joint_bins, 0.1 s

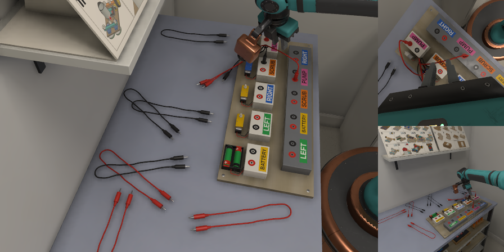R joints 26 -3 104 -21 88 -66, 499 -307 147, -29 -26 -92, -67 74 1, 25. Camera 797 587 852, -1 -63 -78, -100 1 0

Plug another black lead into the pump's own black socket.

133 131 123 139 127 151 57
